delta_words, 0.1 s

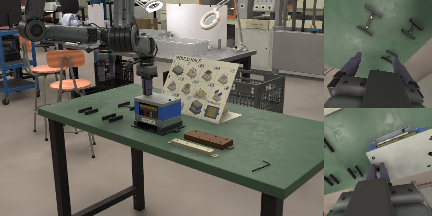R -75 475 1836, 0 100 0, 61 0 -79, 14. L -283 452 2073, 0 100 0, -37 0 -93, 94. Base. Camera 622, -1 29 96, 100 2 0

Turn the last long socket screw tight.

R left 3 near 2 tipaway 0 close 14 L right 0 B500500500
